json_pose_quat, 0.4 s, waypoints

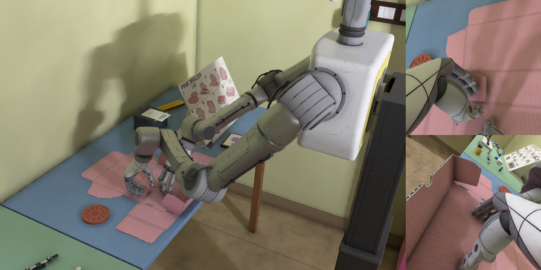R 567 1 16, 2 1 -100, 17 99 1, 95, tips 9 -5 134, 25 106 136, 7 105 134, -11 108 131. L 650 87 35, -31 -31 -90, -77 -47 43, 27, tips 15 -29 134, 25 -73 135, 6 -73 135, -11 -73 131. Base. Camera -143 1184 1051, 39 -77 -51, -88 -48 3
{"right": {"position": [0.567, 0.001, 0.016], "rotation": [0.008, 0.084, 0.996, 0.004], "gripper": 0.095, "thumb": [0.009, -0.005, 0.134], "index": [0.025, 0.106, 0.136], "middle": [0.007, 0.105, 0.134], "ring": [-0.011, 0.108, 0.131]}, "left": {"position": [0.650, 0.087, 0.035], "rotation": [0.216, 0.854, -0.470, -0.064], "gripper": 0.027, "thumb": [0.015, -0.029, 0.134], "index": [0.025, -0.073, 0.135], "middle": [0.006, -0.073, 0.135], "ring": [-0.011, -0.073, 0.131]}, "base": [0.000, 0.000, 0.000]}

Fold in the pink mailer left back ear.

{"right": {"position": [0.565, -0.003, 0.001], "rotation": [0.001, 0.086, 0.996, -0.018], "thumb": [0.009, -0.004, 0.134], "index": [0.025, 0.107, 0.136], "middle": [0.006, 0.107, 0.136]}, "left": {"position": [0.652, 0.085, 0.048], "rotation": [0.212, 0.851, -0.475, -0.063], "gripper": 0.029, "index": [0.025, -0.075, 0.136]}}
